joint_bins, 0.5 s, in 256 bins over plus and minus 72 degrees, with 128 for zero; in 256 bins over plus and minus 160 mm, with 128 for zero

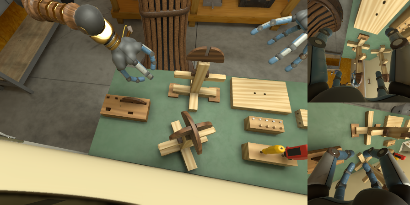R joints 58 68 -93 118 80 -69 23, 607 -98 267, 9 50 -86, 81 47 36, 44, tips 0 -32 179, 32 0 179, 0 32 179, -32 0 179. L joints 94 61 -86 109 -84 89 68, 529 442 268, 10 -57 -82, 60 69 -41, 195, tips 0 110 179, 110 0 178, 0 -110 178, -109 0 179. Torso joints 468. Base. Camera 990 -24 802, -41 -7 -91, 1 100 -8

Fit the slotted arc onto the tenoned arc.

143 124 121 113 134 132 97 58 128 128 128 128 128 128 128 128 128 128 128 128 128 128 128 128 128 128 128 255 128 128 128 128 128 128 128 128 128 128 128 128 127 128 128 128
